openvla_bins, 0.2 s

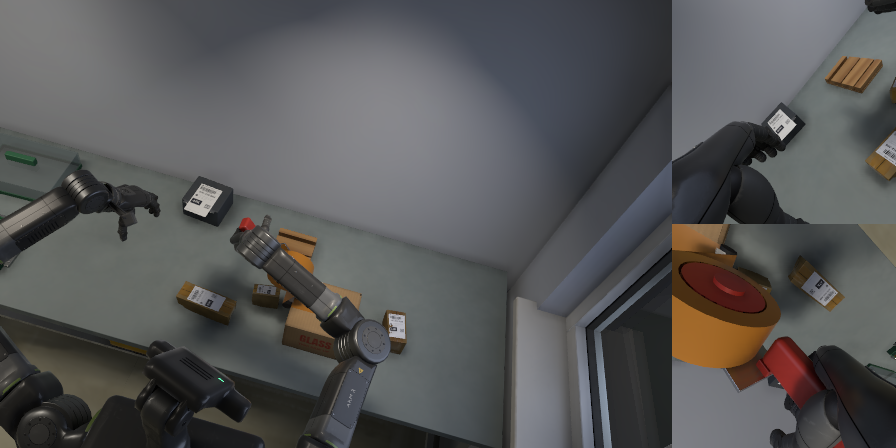R -180 12 1361, 16 -55 82, -60 60 52, 0, tips 6 16 123, 14 29 75, 5 31 76, -9 27 72, -19 29 70. L -478 -1 1339, -16 62 77, -54 60 -59, 85, tips 15 3 124, 21 -97 125, 4 -97 125, -13 -98 122, -27 -96 107. Base. Camera 1387, 16 -61 -77

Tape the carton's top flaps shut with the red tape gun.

108 129 137 124 145 114 0 128 128 128 128 128 128 128 128 128 128 128 128 128 128 128 128 128 128 128 128 128 225 128 128 128 128 128 128 128 128 128 128 128 128 128 128 128 128 128 128
